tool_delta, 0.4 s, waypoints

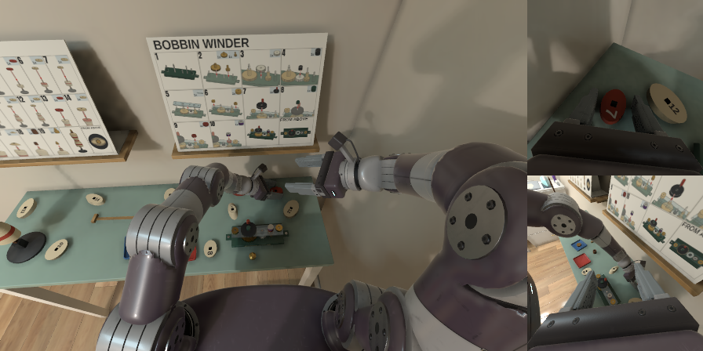R 82 431 353, -75 52 41, 38 -18 91, 67. L 52 773 552, 74 60 30, 38 0 -92, 60. Base. Camera 795, 0 78 63, 100 0 0

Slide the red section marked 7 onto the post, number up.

R500500500500500500500 L500500500500500500494 B500500500
